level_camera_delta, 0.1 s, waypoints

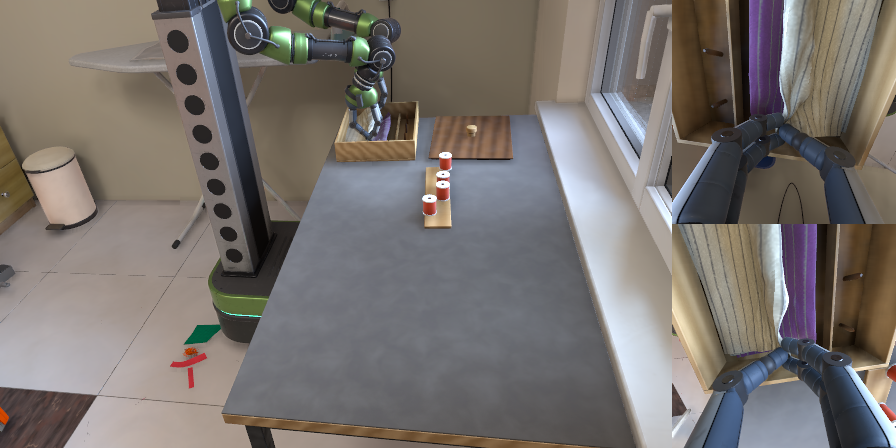R 23 660 1446, 10 99 -2, 98 -11 -16, 0, tips 0 -5 145, 12 5 147, -12 4 147. L 54 661 1657, 10 99 -2, -98 10 16, 0, tips 0 4 144, 12 -9 147, -12 -4 147. Base. Camera 729, -6 55 83, 99 11 0

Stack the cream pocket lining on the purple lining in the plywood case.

R527523495501500506500t500520489i500483491m500483491 L527523495501500505501t500483490i500517492m500517492 B500500500
